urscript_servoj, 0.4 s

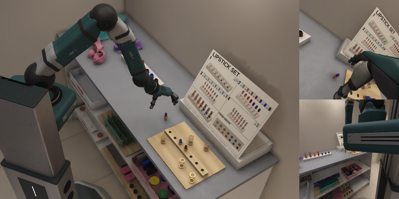R joints 52 45 119 -20 0, 391 -396 121, 0 0 -100, 62 -79 0, 96, tips 15 -11 124, 24 102 125, 6 103 125. Torso joints 779. Base. Camera -798 -753 1401, 66 24 -71, 35 -94 1
servoj([0.9045, 0.7773, 2.0700, -0.3478, 0.0029])
rq_move(0)
set_thumb([0.015, -0.011, 0.124])
set_index([0.024, 0.102, 0.125])
set_middle([0.006, 0.103, 0.125])
set_torso([0.779])
set_base([0.000, 0.000, 0.0000])

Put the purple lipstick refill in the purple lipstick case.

servoj([0.9031, 0.8188, 2.0319, -0.3518, 0.0041])
rq_move(106)
set_thumb([0.015, 0.010, 0.124])
set_index([0.024, 0.077, 0.125])
set_middle([0.006, 0.082, 0.125])
set_base([0.000, 0.000, -0.0001])
